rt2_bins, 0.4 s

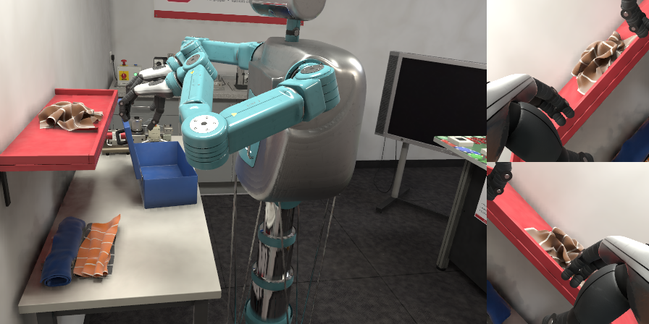R 427 -150 433, 33 4 -94, 93 13 33, 50, tips 15 14 125, 21 80 126, 4 79 125. L 434 34 432, 32 -8 -94, -91 23 -33, 50, tips 15 -14 124, 21 -79 125, 4 -79 125. Base. Camera 405 1156 768, -21 -90 -37, -98 20 6

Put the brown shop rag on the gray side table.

0 156 106 166 126 143 134 121 128 128 128 128 128 128 128 128 128 154 106 165 132 142 115 122 128 128 128 128 128 128 128 128 128 128 128 128
